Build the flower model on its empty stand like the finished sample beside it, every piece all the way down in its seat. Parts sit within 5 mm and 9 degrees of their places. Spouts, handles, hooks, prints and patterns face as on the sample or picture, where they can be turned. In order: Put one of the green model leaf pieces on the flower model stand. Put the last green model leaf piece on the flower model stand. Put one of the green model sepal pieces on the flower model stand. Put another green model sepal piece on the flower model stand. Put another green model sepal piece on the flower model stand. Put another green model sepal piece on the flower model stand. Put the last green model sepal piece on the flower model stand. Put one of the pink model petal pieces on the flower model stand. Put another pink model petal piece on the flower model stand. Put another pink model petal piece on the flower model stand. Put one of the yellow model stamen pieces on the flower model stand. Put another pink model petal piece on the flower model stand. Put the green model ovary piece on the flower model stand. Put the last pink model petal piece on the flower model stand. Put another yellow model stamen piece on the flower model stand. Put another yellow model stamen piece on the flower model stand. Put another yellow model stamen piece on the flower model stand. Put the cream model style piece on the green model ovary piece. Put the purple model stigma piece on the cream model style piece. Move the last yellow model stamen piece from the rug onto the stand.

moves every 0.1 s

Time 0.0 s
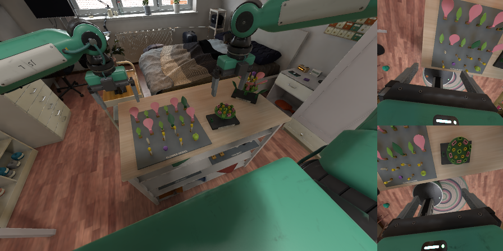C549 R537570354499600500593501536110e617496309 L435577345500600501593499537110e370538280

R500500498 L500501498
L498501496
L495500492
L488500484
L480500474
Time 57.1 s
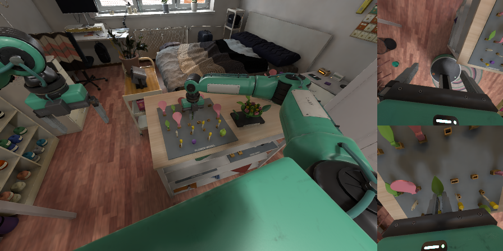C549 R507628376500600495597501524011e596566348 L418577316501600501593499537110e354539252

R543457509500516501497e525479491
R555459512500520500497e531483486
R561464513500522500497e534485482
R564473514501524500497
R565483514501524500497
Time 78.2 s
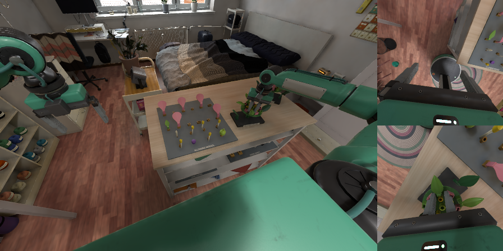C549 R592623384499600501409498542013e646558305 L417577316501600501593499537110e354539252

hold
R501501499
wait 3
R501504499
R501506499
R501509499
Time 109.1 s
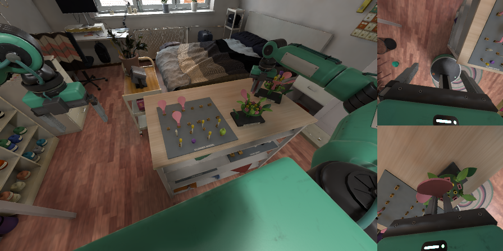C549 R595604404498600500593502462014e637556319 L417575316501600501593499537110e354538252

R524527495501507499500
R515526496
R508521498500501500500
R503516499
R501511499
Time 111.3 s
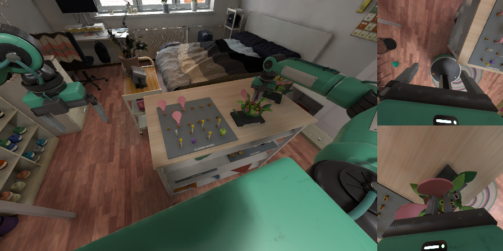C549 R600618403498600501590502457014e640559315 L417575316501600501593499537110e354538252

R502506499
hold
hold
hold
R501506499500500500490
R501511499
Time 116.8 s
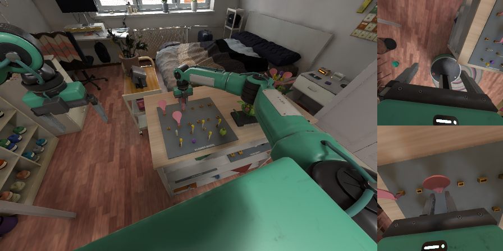C549 R492634407500600495595501530026e570570354 L418575316501600501593499537110e355538252

R503515497
R502516498
R502514498
R501508499
hold
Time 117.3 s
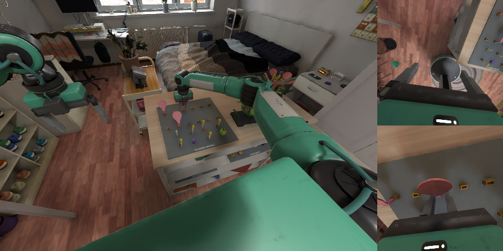C549 R492641406500600495595501530026e570572354 L418576316501600501593499537110e354538252

hold
R502501499500500500494
hold
R502501499500500500494
R501500499
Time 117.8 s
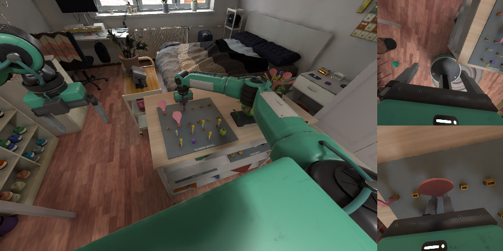C549 R493642406500600495595501530016e570573354 L418576316501600501593499537110e354538252

R501500499500500500494
hold
R502500499500500500495
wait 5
R502499499
hold
hold
R502498499
R502495499
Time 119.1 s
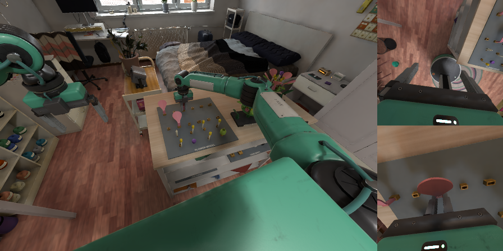C549 R493641406500600495595501530014e570572353 L418576316501600501593499537110e355538252

R502486499
R504477499500499500500
R511465498500495500500
R521455496500489500500
R536451493500481500500e522477499
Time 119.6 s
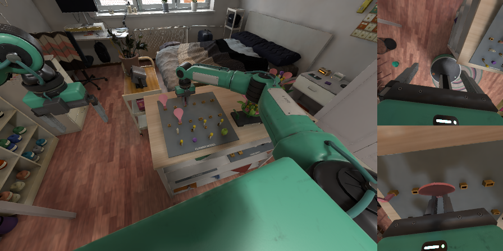C549 R497628405500600496593501537015e576567353 L418576316501600501593499537110e355538252

R550450491500474500500e534474495
R562455489500469500500e544478489
R567465488500466500504e546484485
R569476487500465501500e545490482
R569486487499464501500e544496479
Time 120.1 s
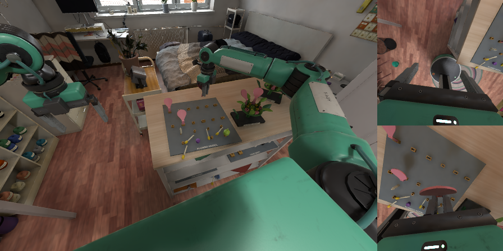C549 R528606400501600499559500581014e605556345 L418576316501600501593499537110e354538252

R569493487499464500500e541498476
R570499487500464500500e540499473
R569502487500464501500
R568504487499465501500
R565509487499466501500
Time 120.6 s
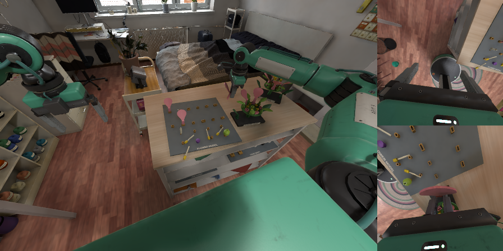C549 R563605394500600500497500600014e631556326 L417576316501600501593499537110e354538252

R559513489500469501500
R549517490500474501500
R538519492500479501500
R526518495500486500500
R516515497500492500500
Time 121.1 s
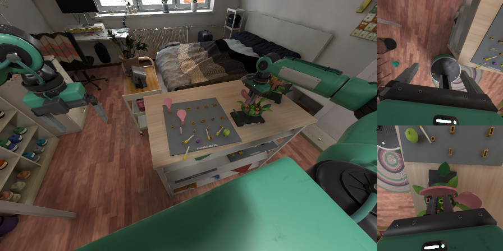C549 R586613390499600500455499589014e642557312 L417576316501600501593499537110e354538252

R508511498500496500500
R504507499
R502504499
hold
hold
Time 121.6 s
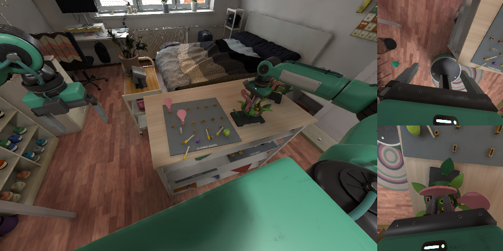C549 R588616390499600500452499588014e643558311 L417576316501600501593499537110e354538252

R501501500
hold
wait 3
R501502499
hold
R501502500
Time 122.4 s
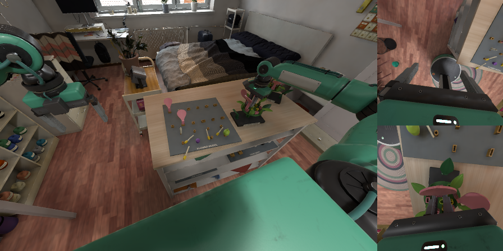C549 R588616390499600500452499588014e643558311 L417576316501600501593499537110e354538252

hold
hold
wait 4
R502501499501499498500
R503500500503497495500
R503500501504495493500
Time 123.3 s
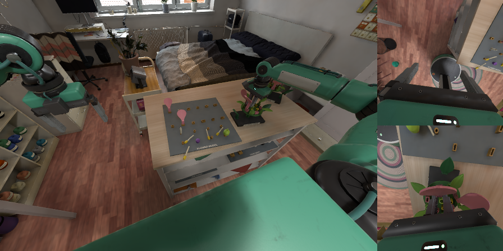C549 R588616390502600502450499587014e643558311 L417576316501600501593499537110e354538252

R503500501505494491500
R503500500505495492500
R503500500504496494500
R503501500502498496500
R502502500501499498500
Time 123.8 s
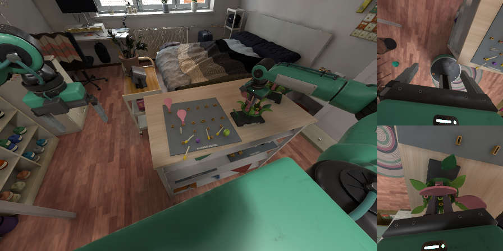C549 R589616391514598510443500582014e643558312 L417576316501600501593499537110e354538252

hold
R502501499
hold
hold
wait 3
R501502500500499500500
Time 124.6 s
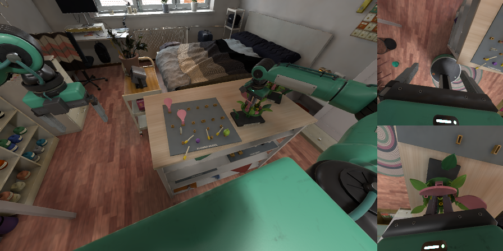C549 R589616391515598510443500582014e643558311 L417576316501600501593499537110e354538252

R501503500
R501504499
R501504499
R501505499
R502506499
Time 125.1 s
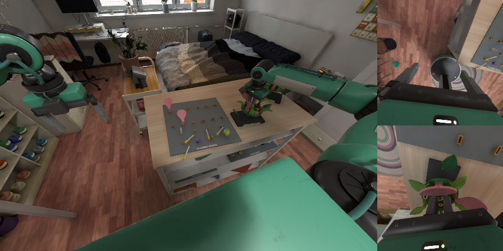C549 R589617391515598510442500582014e643558312 L417576316501600501593499537110e354538252

R502506499
R502508499
R501506500
hold
hold
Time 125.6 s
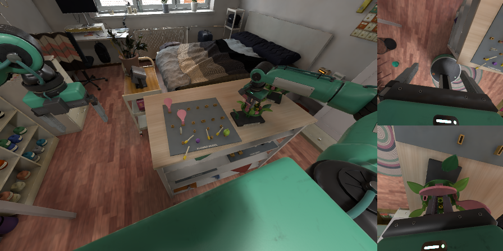C549 R589619391515598510442500582014e642559312 L417576316501600501593499537110e354538252

hold
R501504499
R501507499
R501510499
R502510500
R502509499
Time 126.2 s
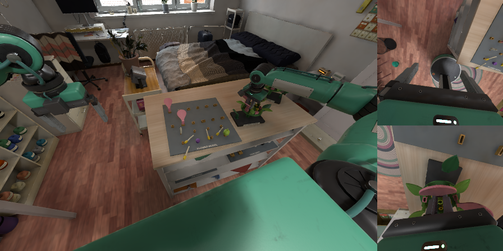C549 R589621391515598511442500582014e642559312 L417576316501600501593499537110e354538252

hold
R502509500500499500500
hold
hold
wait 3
R501505499500500500490
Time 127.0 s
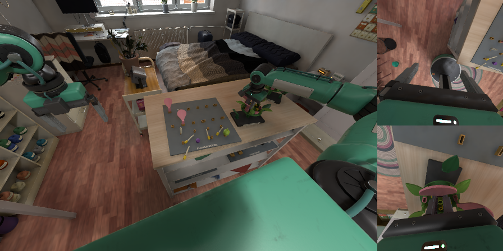C549 R589621391514598511442499581014e643559312 L417576317501600501593499537110e354538253

R501502499500500500512
R501501499
hold
R502500499
R502501499499501501500
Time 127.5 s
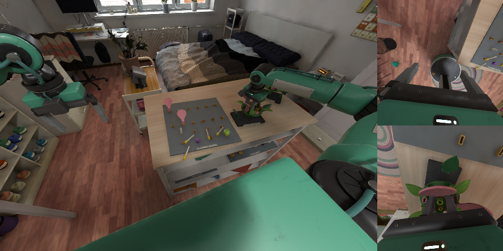C549 R589621391515598511442499581026e643559311 L417576316501600501593499537110e354538252

R501501499497503505500e494497510
R500502498495506509500
R500501498495508511500
R499502497495507510500
R500501498496504507500
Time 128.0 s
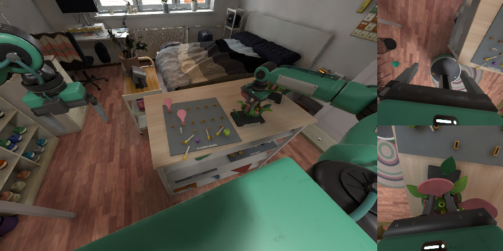C549 R588621390501600502450498587026e643558311 L417575316501600501593499537110e354538252

hold
hold
R501501499500500500474
hold
hold
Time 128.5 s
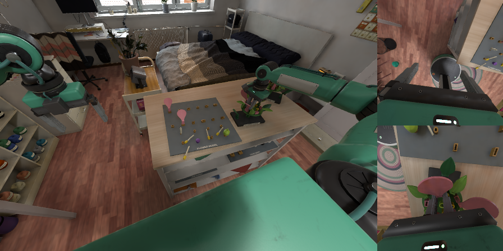C549 R588621390498600501452499587014e643558311 L417575316501600501593499537110e354538252

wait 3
R502504499
R502506499
R502509499
R502512499
hold
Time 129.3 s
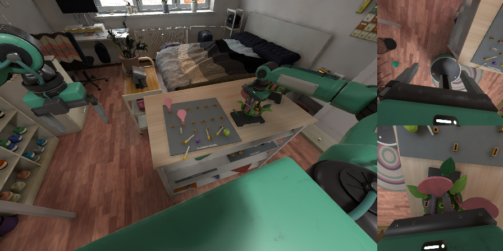C549 R588621390498600501452498587014e643558312 L417576316501600501593499537110e354538253

R502513499
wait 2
R502507499
R502503499500500499512
R502501499
hold
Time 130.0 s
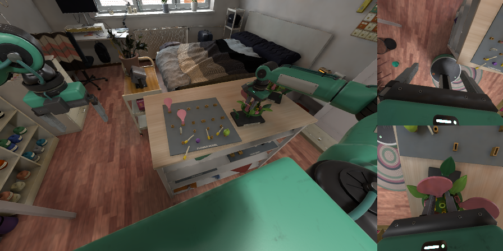C549 R588621390499600500452499587026e643558311 L417576316501600501593499537110e354538252

hold
R501500499
R501498500
R501495500
R501490500
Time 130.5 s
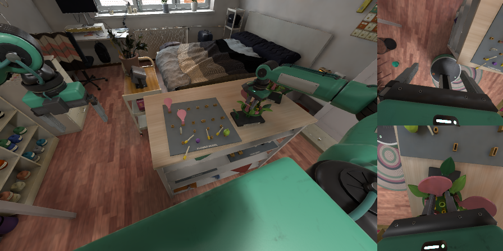C549 R588619390499600501452499587026e643558311 L417575316501600501593499537110e354538252

R502487499
R502489499
R502493500
R501497500
hold
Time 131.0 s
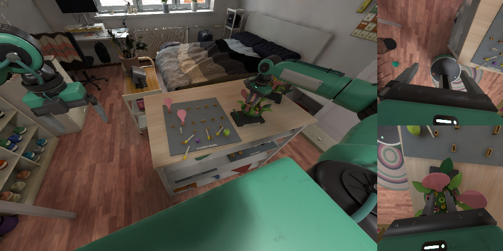C549 R588614390499600501452499587026e643557311 L417575316501600501593499537110e354538252

hold
R502501499500500500474
hold
hold
hold
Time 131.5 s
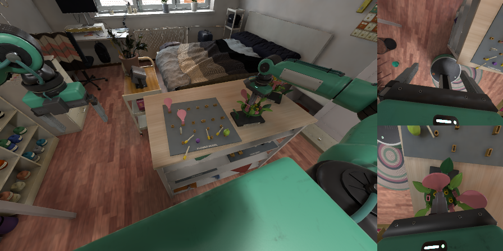C549 R588614390499600501451499587000e643557310 L417576316501600501593499537110e354538252

hold
R501504499
R501506499
R501507500
R502508500
R502509499
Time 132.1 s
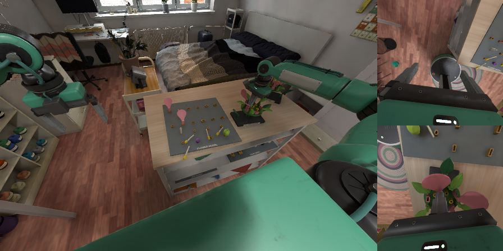C549 R588615390499600501451499587000e643558311 L417575316501600501593499537110e354538252

R502511499
hold
hold
R502508500 L502501500500501500500
R501503499 L501501498500503500500
R499491498500502500500 L499502494500506500500
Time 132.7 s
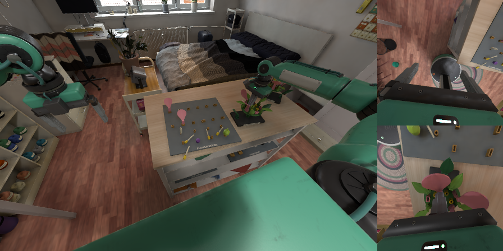C549 R588615390499600500452499587000e643558311 L417576316501600501594499535110e354539252

R496477495500504501526 L497503489500509500500
R486467488499510503500 L495504483500513500500
R475466480499518505500 L493506480500516500500
R463474471498526507500 L492508478500520500500
R454484465498533509500 L491508477500522501500
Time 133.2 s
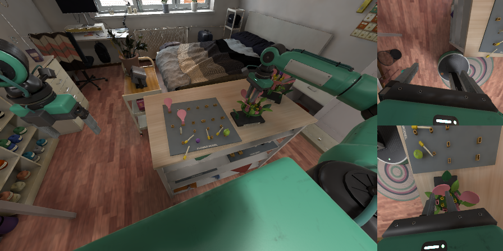C549 R578601382492600500476498597026e644556309 L413579308501600501600499509110e350542243

R448492461499537510500e497497505 L491508475499523501500
R446498460500539511500e497498505 L491508474499524500500
R446504460502539511500e495500509 L491509474500524500500
R446511461503539511500e492503514 L491509475500523500500
R448518463504537510500e487504521 L492507479499519500500
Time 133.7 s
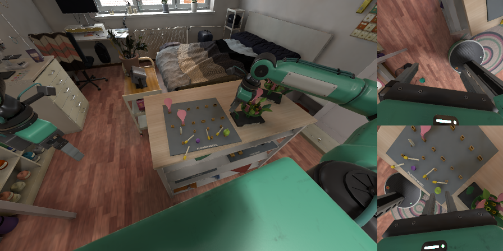C549 R549600361478597513545499589026e645556308 L407583295500600501594500466110e345547230

R451524465505535509500e480506530 L493506482499516500500
R454530467506534508500e471507541 L495505486500514500500
R457533468507533507500e458517551 L497504489500511500500
R458535468507533506500 L498503491500508500500
R458536468508533505500 L500502494
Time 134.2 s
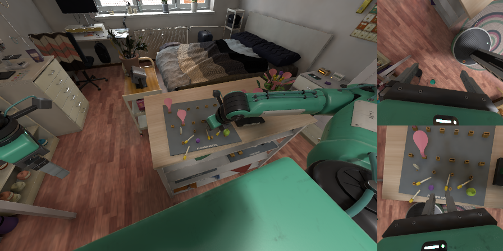C549 R524616344481591537589500546026e629563327 L404586288500600500583500445110e344549221

R459535468508533504500 L500501497500502501500
R460533468508533503500
R461530468509532502500e388555534 L502500499500501500500
R464527468509530501500e389534524
R468524471507526500500e393494520
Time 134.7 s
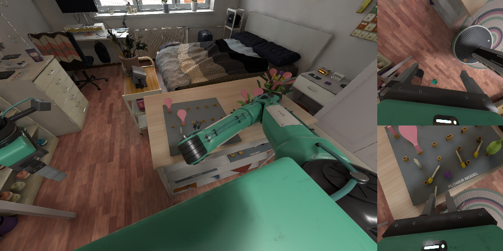C549 R503632327505584554599501489026e578587349 L404586287500600500582500443110e344549220

R476519478506521500500e412474515 L502500499
R485513486504515500500e439478506
R493509491502509500500e464487502
R498506496e481490501
R500504498e489491501
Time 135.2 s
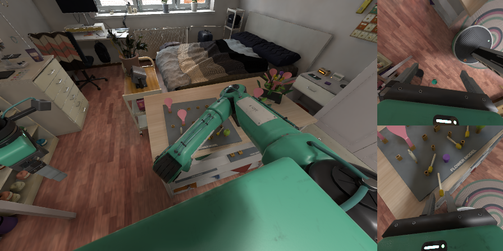C549 R495639320520580557594501466026e550579353 L404586287500600500582500443110e345549220

Re490489501
hold
hold
R502501500
hold
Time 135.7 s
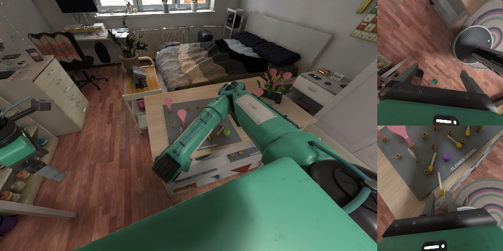C549 R495639320520580557594501466026e549576353 L404586287500600500582500443110e344549220

hold
hold
R501501499
L504500500
hold
hold
